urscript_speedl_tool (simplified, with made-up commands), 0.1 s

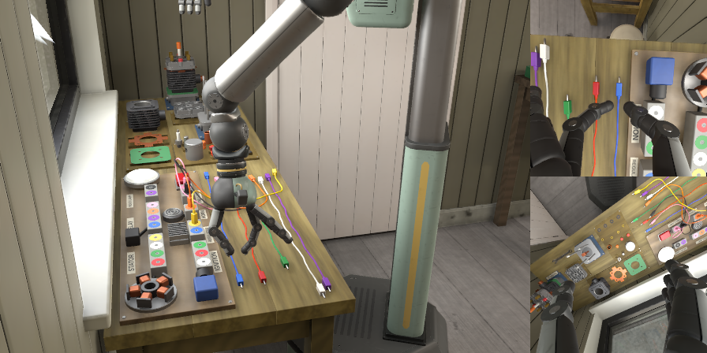R -188 232 1641, 0 100 0, -24 0 -97, 126, tips 0 -75 145, 23 74 147, 0 74 147, -23 74 147. L -62 615 971, 6 95 -30, -98 0 -19, 14, tips 0 16 145, 23 -102 129, 0 -15 147, -23 -102 130. Base. Camera 686, 0 43 90, 100 1 0

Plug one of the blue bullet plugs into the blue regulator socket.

right: speedl(in_tool([0.000, 0.000, 0.000, 0.00, 0.00, 0.00]), a=5)
right: rq_move(0)
right: set_thumb([0.000, 0.000, 0.000])
right: set_index([0.000, 0.000, 0.000])
right: set_middle([0.000, 0.000, 0.000])
right: set_ring([0.000, 0.000, 0.000])
left: speedl(in_tool([0.017, -0.021, 0.053, -0.10, 0.57, 0.25]), a=5)
left: rq_move(223)
left: set_thumb([0.000, 0.022, 0.004])
left: set_index([0.000, 0.000, 0.000])
left: set_middle([0.000, -0.024, 0.006])
left: set_ring([0.000, 0.000, 0.000])
set_base([0.000, 0.000, 0.00])
